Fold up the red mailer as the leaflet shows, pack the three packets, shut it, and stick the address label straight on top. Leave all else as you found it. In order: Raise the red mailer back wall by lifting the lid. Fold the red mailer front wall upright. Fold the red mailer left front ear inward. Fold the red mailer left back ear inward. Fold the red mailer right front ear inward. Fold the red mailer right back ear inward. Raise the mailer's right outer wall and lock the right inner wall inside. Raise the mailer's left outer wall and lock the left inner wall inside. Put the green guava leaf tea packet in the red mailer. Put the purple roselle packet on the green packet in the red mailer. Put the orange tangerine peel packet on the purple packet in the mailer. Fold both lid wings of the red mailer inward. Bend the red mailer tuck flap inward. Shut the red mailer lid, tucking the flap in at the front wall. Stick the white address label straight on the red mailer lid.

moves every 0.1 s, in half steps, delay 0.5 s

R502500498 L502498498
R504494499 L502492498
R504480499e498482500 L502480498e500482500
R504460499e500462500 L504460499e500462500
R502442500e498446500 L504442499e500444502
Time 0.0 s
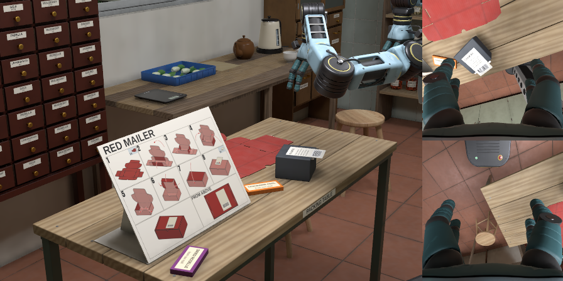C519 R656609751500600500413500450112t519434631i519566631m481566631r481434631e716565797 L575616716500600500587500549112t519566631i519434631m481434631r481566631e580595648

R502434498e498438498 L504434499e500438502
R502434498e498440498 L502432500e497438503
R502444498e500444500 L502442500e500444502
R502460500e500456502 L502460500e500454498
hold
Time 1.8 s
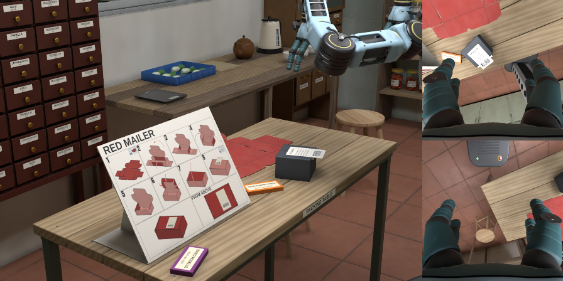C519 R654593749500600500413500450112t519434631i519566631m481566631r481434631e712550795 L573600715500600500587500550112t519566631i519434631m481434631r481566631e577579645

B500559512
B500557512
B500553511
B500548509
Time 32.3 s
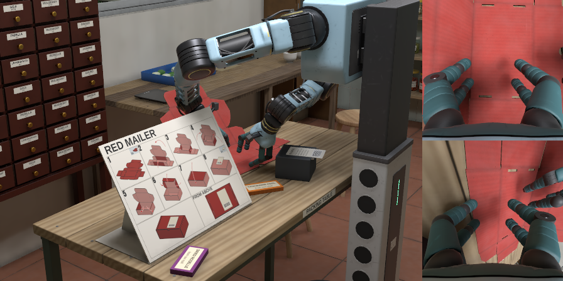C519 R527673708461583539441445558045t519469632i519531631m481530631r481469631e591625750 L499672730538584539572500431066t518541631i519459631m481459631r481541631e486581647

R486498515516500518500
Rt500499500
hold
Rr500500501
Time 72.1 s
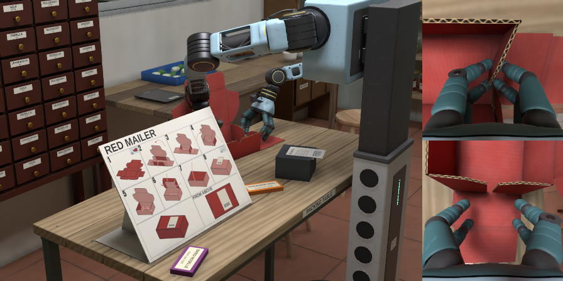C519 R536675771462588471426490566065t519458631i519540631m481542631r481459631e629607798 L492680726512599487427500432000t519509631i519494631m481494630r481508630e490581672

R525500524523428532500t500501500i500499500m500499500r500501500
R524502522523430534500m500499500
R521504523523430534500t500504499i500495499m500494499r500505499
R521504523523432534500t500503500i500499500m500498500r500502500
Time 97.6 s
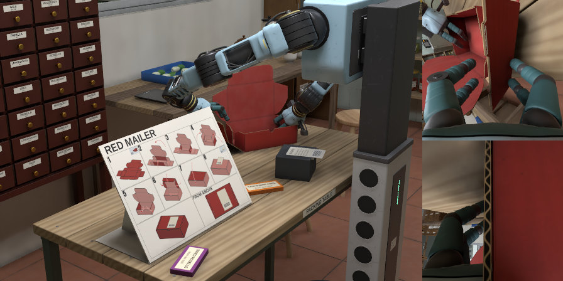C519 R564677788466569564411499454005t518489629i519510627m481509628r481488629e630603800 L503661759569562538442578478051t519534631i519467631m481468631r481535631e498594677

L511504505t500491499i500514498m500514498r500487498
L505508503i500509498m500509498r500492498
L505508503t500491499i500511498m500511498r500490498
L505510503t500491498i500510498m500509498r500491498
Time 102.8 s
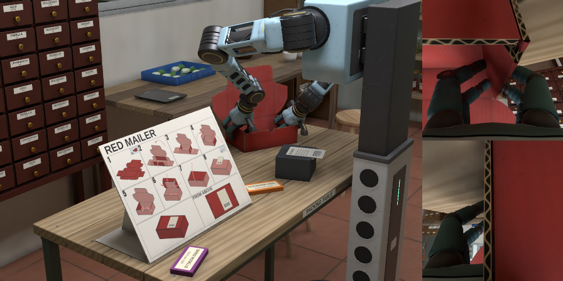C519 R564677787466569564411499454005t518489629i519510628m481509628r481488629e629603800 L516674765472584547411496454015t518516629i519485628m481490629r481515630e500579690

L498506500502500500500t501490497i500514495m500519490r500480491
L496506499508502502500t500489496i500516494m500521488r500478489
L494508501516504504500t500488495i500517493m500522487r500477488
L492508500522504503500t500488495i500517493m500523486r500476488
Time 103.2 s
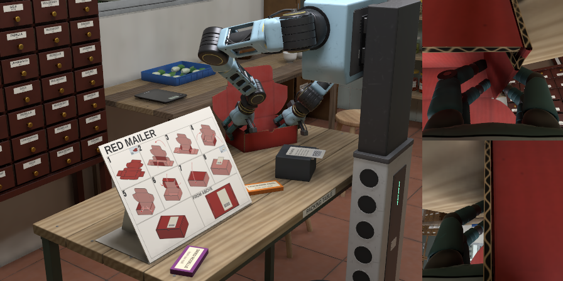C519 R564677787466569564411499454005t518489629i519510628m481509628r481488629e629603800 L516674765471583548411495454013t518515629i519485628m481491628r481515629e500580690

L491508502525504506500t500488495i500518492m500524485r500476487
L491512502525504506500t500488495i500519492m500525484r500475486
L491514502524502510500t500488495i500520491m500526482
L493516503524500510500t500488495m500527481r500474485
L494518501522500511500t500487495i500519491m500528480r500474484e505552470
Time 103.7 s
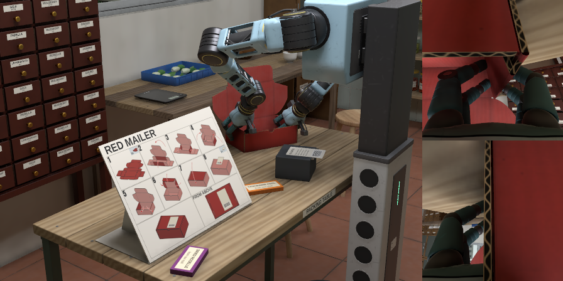C519 R564677787466569564411499454005t518489629i519510628m481509628r481488629e629603800 L516674765471581551411496455012t518514628i519486628m481491628r481514629e499581688

L496516501517500508500i500519492m500529479r500473484
hold
Lt500486494i500520489m500526483r500474483
hold
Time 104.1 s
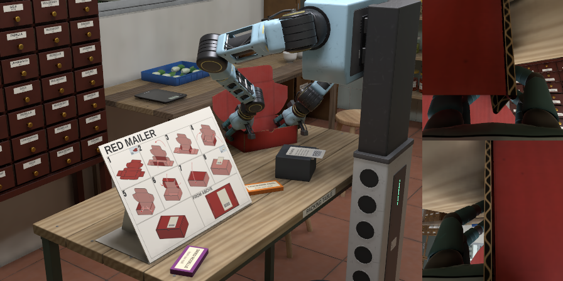C519 R564677787466569564411499454005t518489629i519510628m481509628r481488629e629603800 L516675765470572562410500457007t518512627i519488626m481491628r481512629e498587683

hold
hold
L498518502t501489495i500517492m500523485r500477486
L498524502t501491497i500513495m500520488r500480489
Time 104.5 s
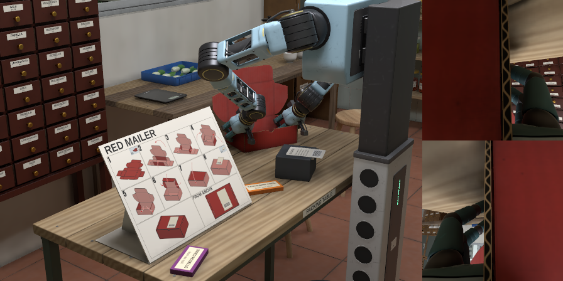C519 R564677787466569564411499454005t518489629i519510628m481509628r481488629e629603800 L515675765468567567410500457004t518511626i519491626m481492628r481511629e498590681

L498530502t500493498i500510496m500517490r500483491
L498536502t500495499i500508498m500515492r500485493
Lt500495499i500506498m500513493r500487493
Lt500496499i500505499m500512494r500487494
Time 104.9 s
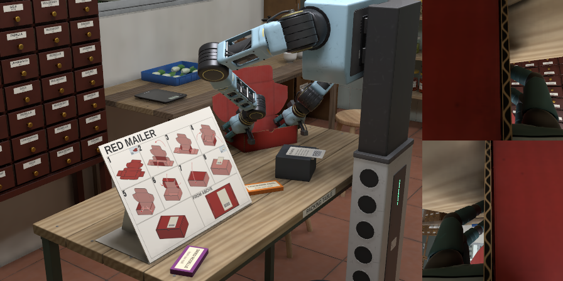C519 R564677787466569564411499454005t518489629i519510628m481509628r481488629e629603800 L515675765468567567410500457004t518511626i519491625m481492628r481511628e498590681

Li500504499r500488494
L496528501m500511495r500488495
Lt501496499m500510495
Li500503499r500489495
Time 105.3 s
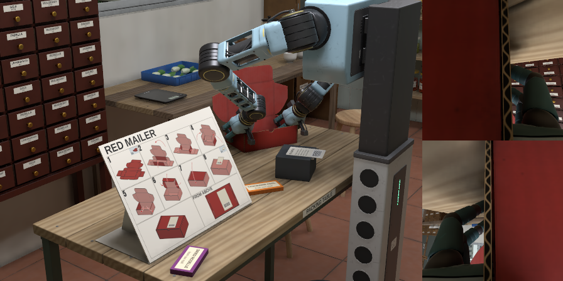C519 R564677787466569564411499454005t518489629i519510628m481509628r481488629e629603800 L515676765468567567410499457004t518511627i519491625m481492628r481511628e498591681

hold
Lt500496499r500489496
hold
Lm500509496
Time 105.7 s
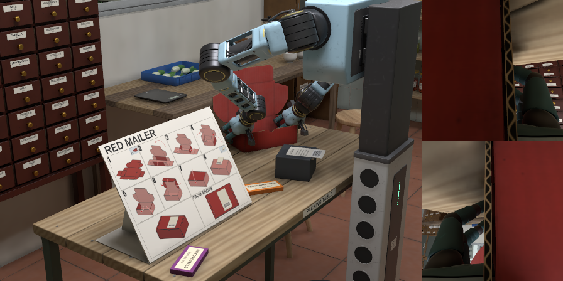C519 R564677787466569564411499454005t518489629i519510628m481509628r481488629e629603800 L515677765468568566410499457005t518512627i519491626m481492628r481512628e499591682

hold
hold
R504514501 L496516501
R504502499 L496502501
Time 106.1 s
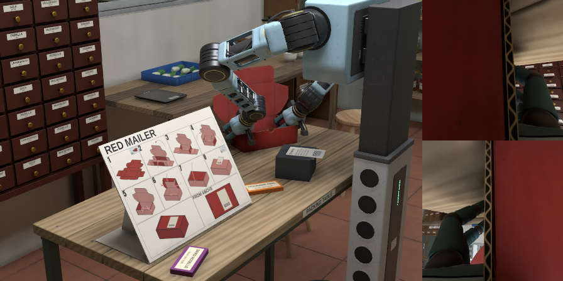C519 R564677787466569564411499454005t518489629i519510628m481509628r481488629e629603800 L515677765468568566410499457006t519513628i519491626m481492628r481513628e499591682

R505498497511498505500 L497498497509498504500
R504498493511496505500 L496498489509496504500
R501498486509490504500 L500500473509492504500
R499500477509486504500 L504502456507486504500m500511495r500490496
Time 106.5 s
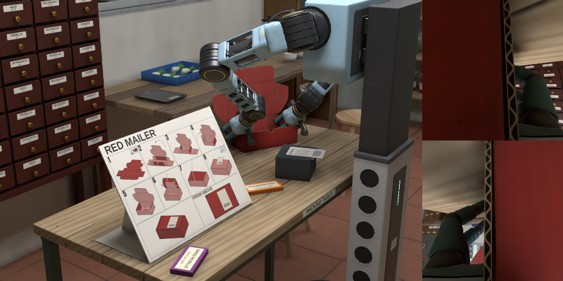C519 R564677787466569564411499454005t518489629i519510628m481509628r481488629e629603800 L516677765468569565410499457006t518513628i519491626m481492628r481513628e499591682

R497502470507482504500i500494497 L506504438503482503500t500497499
R496504464505478503500 L508504428503478503500
R494504462504476501500 L510506420502476500500e497518470
R493506459504474501500 L513506419502476500500
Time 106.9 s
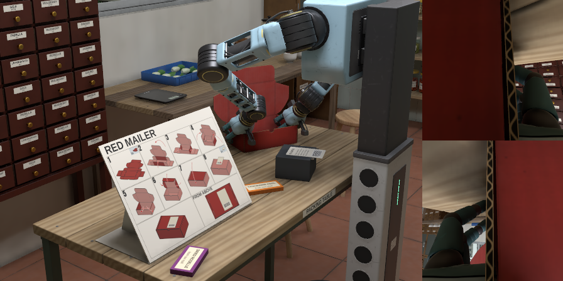C519 R564676787465568565412500453005t518489629i519510628m481509628r481488629e630604800 L515676764467567566410500455006t518512628i519490627m481491628r481512628e498592680

R493504459504476501500 L512506423502476500500
R494504462503478503500m500489495 L511506427502478502500
R495504468503482503500 L510506441502482502500
R495504476503486503500 L507506452502486502500
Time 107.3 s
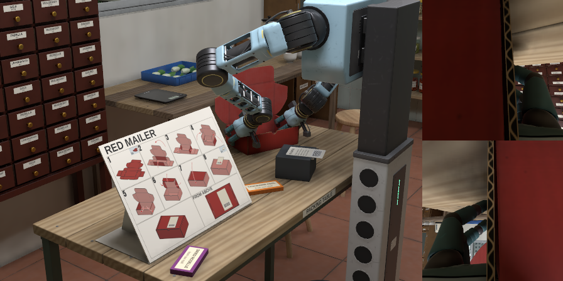C519 R563676782458567562417500444005t518489629i519511628m481510628r481489629e630604800 L517676755460566563416500446006t518512628i519490627m481491628r481512628e497594675

R497504485 L503506468
R500504492502494502500t500504498m500490496r500511496 Lm500510495r500491496
Rt500502499i500497499m500496498r500505498 Lt500499499i500502499m500505498r500496498
Rt500499500i500501500m500501500r500499500 Lt500501500i500499500m500499500r500501500
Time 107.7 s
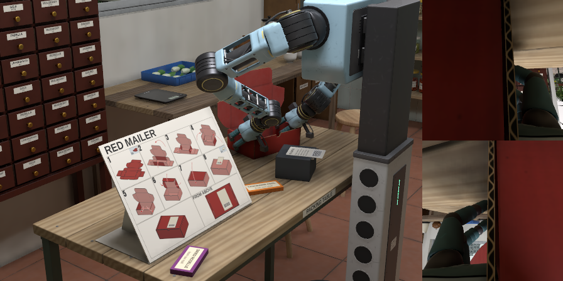C519 R561676777452567557424500435005t518489629i519511628m481510628r481489629e629604799 L519676745453566559422500438006t518512628i519490627m481491628r481512628e496596672

Rt500497500i500503500m500502500r500497500 Lt500503500i500497500m500498500r500503500
Rt500496500i500504500m500504500r500496500 Lt500504500i500496500m500496500r500504500
Rt500486501i500515502m500515501r500485501 Lt500513501i500485502m500482501r500514501
Rt500484502i500516503m500517502r500485502 Lt500514502i500484503m500481502r500515502
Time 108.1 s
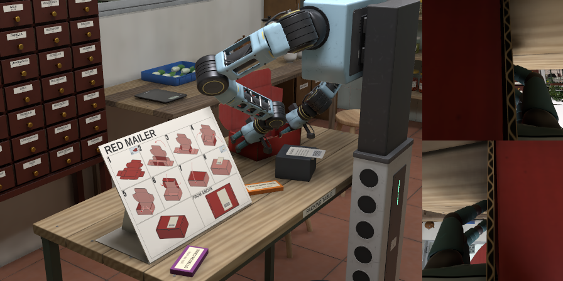C519 R561676775449567554427500432006t518489629i519511628m481510628r481489629e629604799 L520676740450566556425500434006t518513628i519490627m481491628r481512628e497598670

Rm500514502r500487502 Lt500511502i500486503
Rt500493501i500507501m500508501r500493501 Lt500506501i500492502r500507501
Ri500504500 Lt500503501i500495502r500504501
Rm500503500r500498500 Li500497501
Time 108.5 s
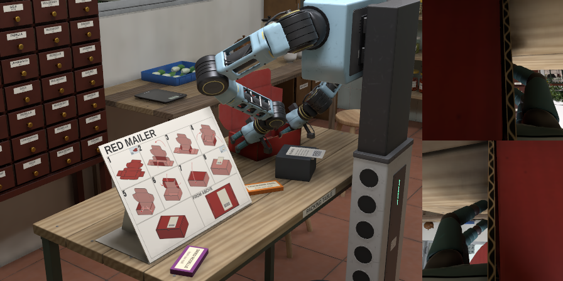C519 R561676775449567554427500431013t518485629i519515628m481513629r481485629e629604799 L520676740450566556425500434013t518516628i519487627m481487629r481516629e497598670

hold
hold
R502478492485506484500 L502454490491502494500
R505452487466512468500e496462526 L508408483483506486500e461432483
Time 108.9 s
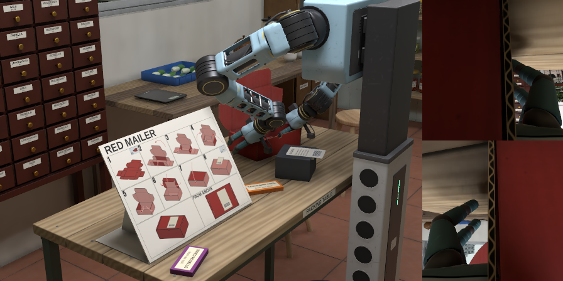C519 R561676774449567554427500431043t518470631i519529631m481529631r481471631e629604799 L520676740450566556425500434042t518530630i519471630m481470631r481529631e497598670

R506424481449512453500e499438539 L505386479481506483500e454416475
R511414480440506447500 L498400473483504486500t500503500i500497500m500497500r500503500
R515416481440500449500 L478426462485500486500
R519426490443498454500 L455446447483498484500t500502500
R526448504452498466500t500504499i500494499m500494499r500506499 L424462419478496481500r500501500
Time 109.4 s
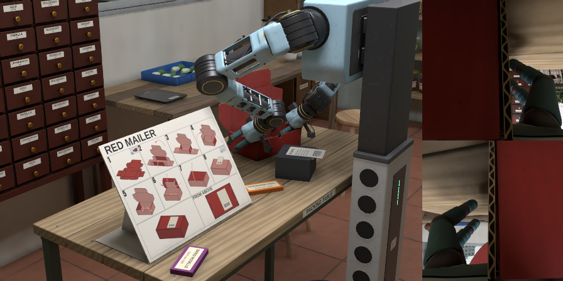C519 R561675774452571552426500433045t518469631i519531631m481531631r481469631e629604800 L520673739452569554425500434045t518531631i519469631m481470631r481531631e496597669

R535470518462498479500t500505500i500496500m500496500r500505500 L399474397475494476500t500502500i500498500m500498500r500502500e477416357
R542488530468498488500i500496500m500496500 L382484380475494474500
R548498540473498492500i500497500m500497500r500503500 L373492372475494474500t500503500i500497500m500497500r500503500e518442324
R551502545475500492500t500506499i500490499m500490499r500510498 L372500370477494474500e537464330
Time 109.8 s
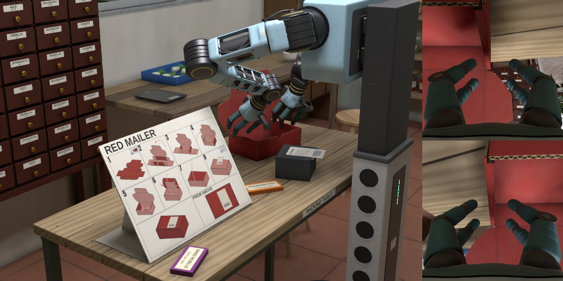C519 R563663771477593528423501436045t518469631i519531631m481531631r481469631e630594806 L519658735459578548424500435050t518533631i519467631m481467631r481533631e489585665

R549502544477500495500t500501500i500499501m500499501r500502500 L368506369477492476500t500503500i500497500m500497500r500503500e549484351
R536500533482500496500t500506499i500493499m500493499r500508498 L368510369477492476500
R520500519t500499501i500502501m500502501r500498501 L368514367475492476500t500503500i500496500m500496500r500504500
Rt500500501i500501501m500501501 L368516369474494478500i500497500r500503500
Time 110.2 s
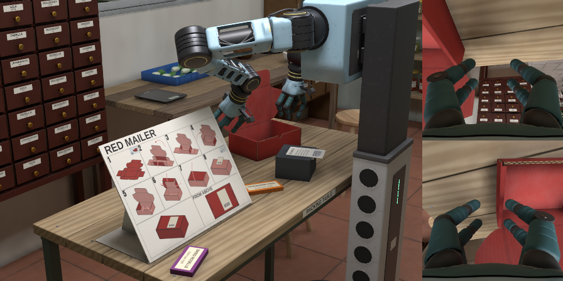C519 R569658774489599507424496435036t518474631i519527630m481527630r481474631e637585808 L503654719469588537425501433053t518535631i519466631m481466631r481534631e485572644

L368520369474494478500t500503500i500496500m500496500r500504500
L368526369474494478500
R502500498 L370532370474494478500t500503500i500497500m500497500r500503500
L371540372474494478500e474506543
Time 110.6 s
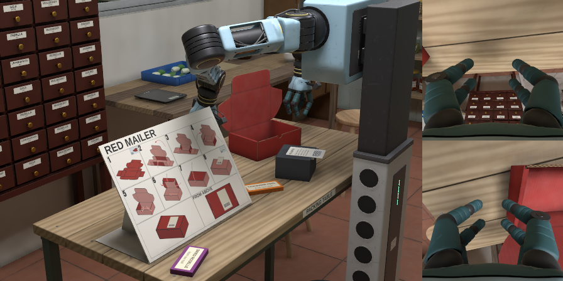C519 R576658780492599494424490436026t518478630i519521630m481521630r481480630e648577807 L482655698480595524428502431059t518538631i519463631m481463631r481537631e491568619

L380542380474494480500
L413532414
L452516452489496493500
L484504482494498499500
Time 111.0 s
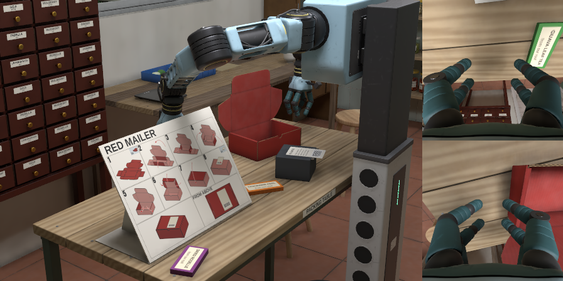C519 R576659781492599493424490436029t518477631i519523631m481523631r481478631e649577807 L461659677493599510431502428065t518541631i519459631m481459631r481541631e495567612

hold
hold
L502500500
hold
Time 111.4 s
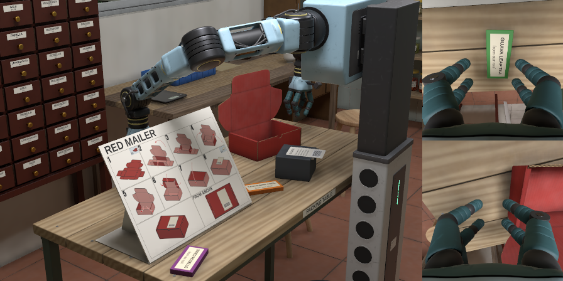C519 R576659781492599494424490436029t518477631i519523631m481523631r481477631e649577807 L443665659504600498433501426068t518543631i519458631m481458631r481542631e492569619

hold
R504498499 L502502498
hold
hold
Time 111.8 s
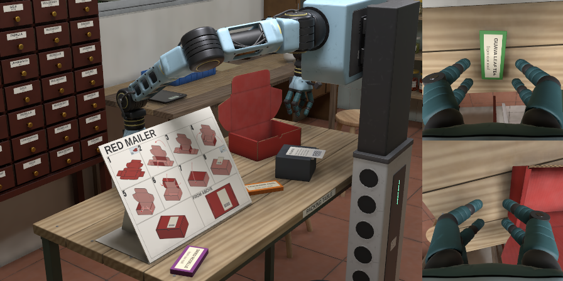C519 R577659780492599494424490436029t518477631i519523631m481523631r481477631e649577807 L442666658504600497433500425068t518543631i519458631m481458631r481542631e491569620

hold
R502500500
hold
hold
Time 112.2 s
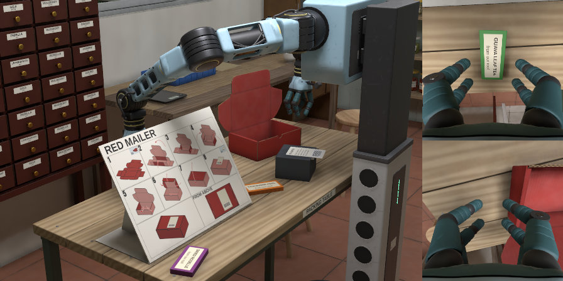C519 R577658780492599494424490436029t518477631i519523631m481523631r481477631e649577807 L442666658504600496433500425068t518543631i519458631m481458631r481542631e491570620

L502516500
L502536502500502500500
L502552502
L502558502
L502560500
L502556500
L502540498
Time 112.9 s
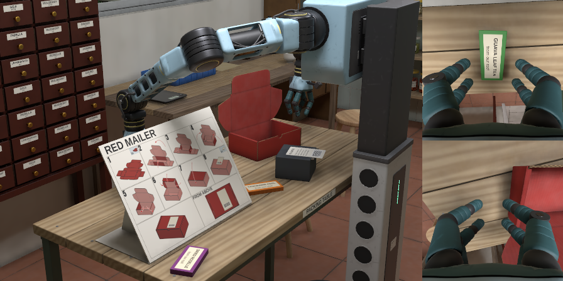C519 R577658781492599494424490436029t518477631i519523631m481523631r481477631e649577806 L442667658504600496433500425068t518543631i519458631m481458631r481542631e491570621

hold
hold
Lt500494500i500506500m500507500r500494500
Lt500488500i500512500m500513500r500488500
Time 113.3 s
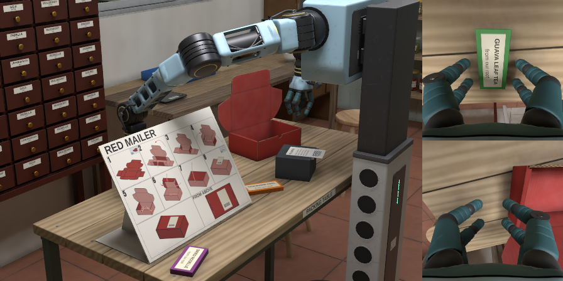C519 R577658781492599494424490436029t518477631i519523631m481523631r481477631e649577806 L442678658505600496433500426068t518543631i519458631m481458631r481542631e489576626

Lt500488500i500512500r500488500
Lt500497500i500505500m500505500r500495500
Lt500495499i500509499m500510499r500491499
Lt500493499i500512498m500513498r500489498
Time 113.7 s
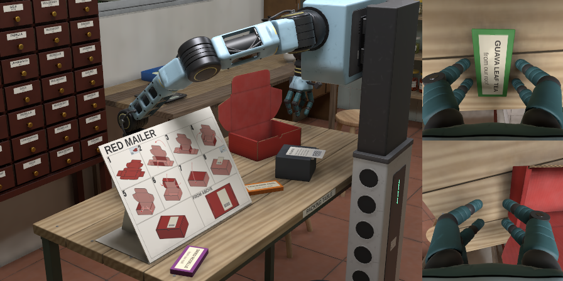C519 R577658781492599494424490436029t518477631i519523631m481523631r481477631e649577806 L442681658504600496433500426068t518542631i519458631m481458631r481542631e489577627

L502494500m500512498
L502474500
L502450500e502472482
L502432498e504462474
L502428498
L502446498
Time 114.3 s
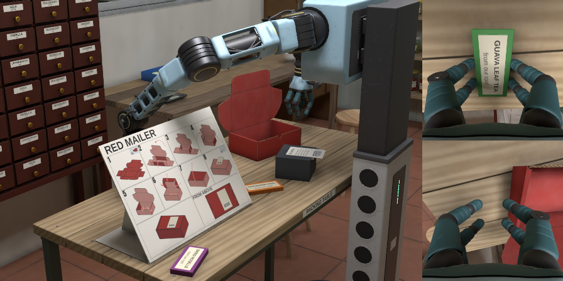C519 R577658781492599494424490436029t518477631i519523631m481523631r481477631e649577806 L442681658504600496433500426050t518533631i519467631m481467631r481534631e489577627

hold
hold
L502496500
hold
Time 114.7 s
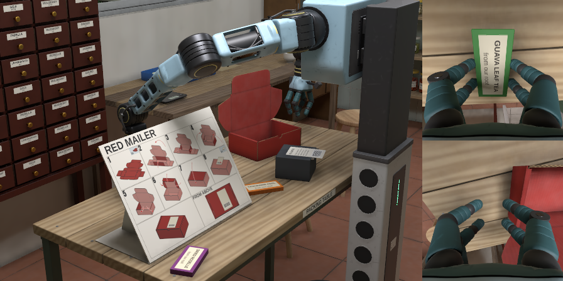C519 R577658781492599494424490436029t518477631i519523631m481523631r481477631e649576806 L442675659504600496433500426050t518533631i519467631m481467631r481533631e489574625

hold
L529470535
L556444570
L576430599
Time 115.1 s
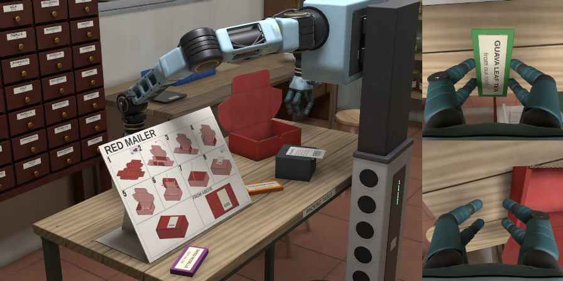C519 R577658781492599494424490436029t518477631i519523631m481523631r481477631e649576806 L442668658504600496433500426050t518533631i519467631m481467631r481533631e490570622

L582434607
L585450612e485478529
L590464619
L596476627
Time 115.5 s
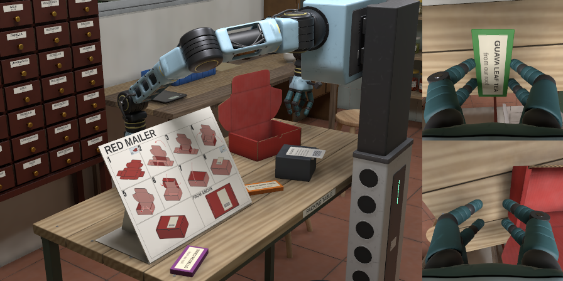C519 R577658780492599494424490436029t518477631i519523631m481523631r481477631e649576806 L445665663504600496433500426050t518533631i519467631m481467631r481533631e491569621

L603484632
L606486637e472496594
L601486632e479494600
L575490595
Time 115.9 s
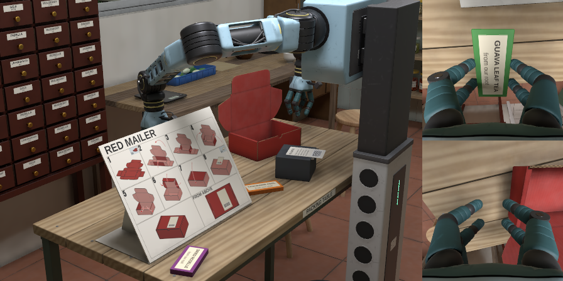C519 R577658781492599494424490436029t518477631i519523631m481523631r481477631e649576806 L458656680503600496433499426050t518533631i519467631m481467631r481533631e489565623

L543494553
hold
hold
hold
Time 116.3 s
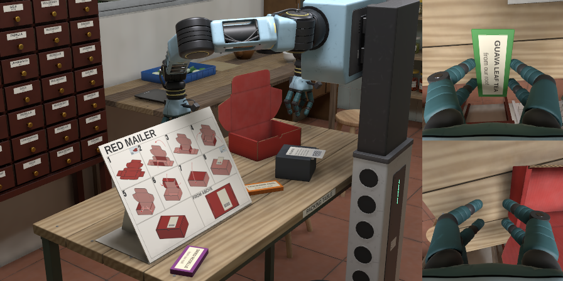C519 R577658781492599494424490436029t518477631i519523631m481523631r481477631e649576807 L472654699504600496433499426050t518533631i519467631m481467631r481533631e486565633

hold
hold
hold
L501498496
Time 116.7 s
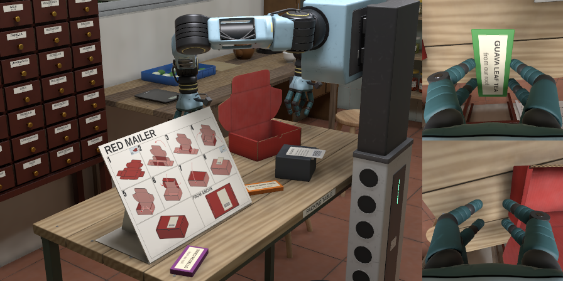C519 R577659781492599493424490436029t518477631i519523631m481523631r481477631e649576806 L480653709504600496433500426050t518533631i519467631m481467631r481533631e485564643

L501496496
hold
hold
hold
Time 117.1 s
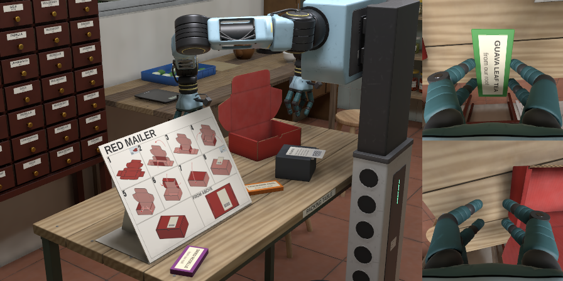C519 R577658781492599494424490436029t518477631i519523631m481523631r481477631e649576806 L480653709504600496433500426050t518533631i519467631m481467631r481533631e485564642

B499500500
B490499502
B475497504
B460495507
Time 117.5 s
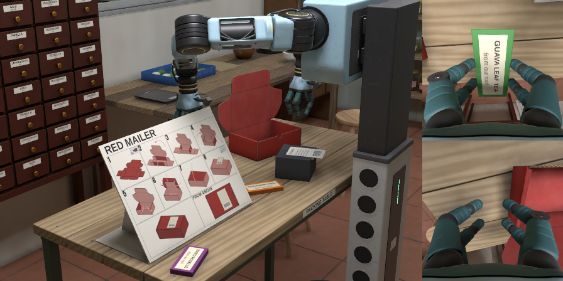C519 R577658781492599494424490436029t518477631i519523631m481523631r481477631e649576806 L479653708504600496433500426050t518533631i519467631m481467631r481533631e485564642

B451495509
B452495509
B462496507
B480497504
hold
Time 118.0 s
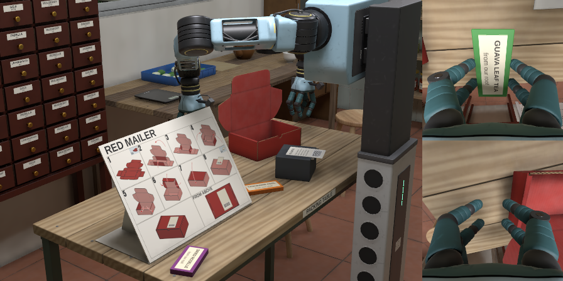C519 R580659778493600493425490435029t518477631i519523631m481523631r481477631e652576805 L483654705505600496433500426050t518533631i519467631m481467631r481533631e488564639

hold
hold
hold
hold
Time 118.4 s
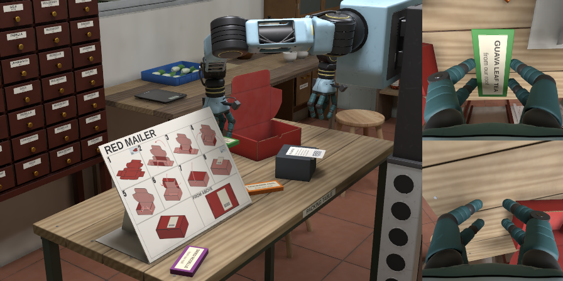C519 R597658767492599494426490433029t518477631i519523631m481523631r481477631e666576796 L501652692503600497435500424050t518533631i519467631m481467631r481533631e506564627

hold
hold
L498502502
hold
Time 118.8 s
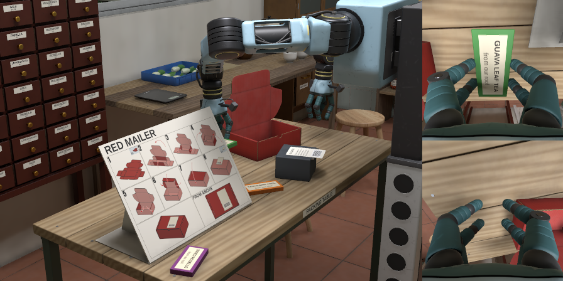C519 R594659769493599493426490433029t518477631i519523631m481523631r481477631e666577796 L499654694505600496435500424050t518533631i519467631m481467631r481533631e507564627

hold
hold
L539476517500474500500
L575458542500446502500
